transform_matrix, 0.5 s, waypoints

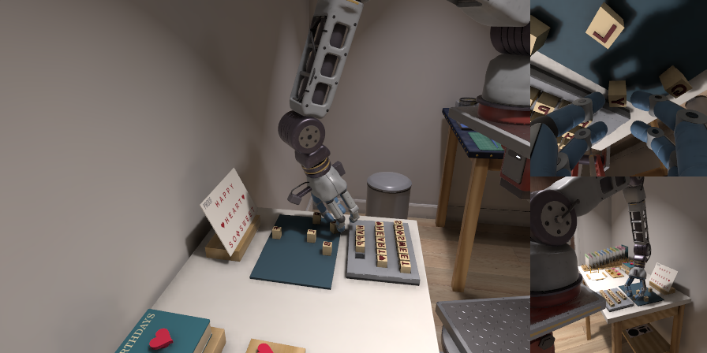R 628 99 40, -37 -16 -91, 39 -92 0, 26, tips 18 -21 147, 18 21 146, -18 21 147, -18 -21 147. Base. Camera 800 862 491, 0 -92 -40, -100 3 -6
matrix: 0.843 0.387 -0.373 0.628 0.354 -0.922 -0.156 0.099 -0.405 0.000 -0.914 0.040; gripper: 0.026; thumb: 0.018 -0.021 0.147; index: 0.018 0.021 0.146; middle: -0.018 0.021 0.147; ring: -0.018 -0.021 0.147
base: 0.000 0.000 0.000

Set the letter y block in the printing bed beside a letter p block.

matrix: 0.843 0.387 -0.373 0.628 0.354 -0.922 -0.156 0.099 -0.404 0.000 -0.915 0.036; gripper: 0.018; thumb: 0.018 -0.016 0.147; index: 0.018 0.017 0.146; middle: -0.018 0.015 0.147; ring: -0.018 -0.015 0.147
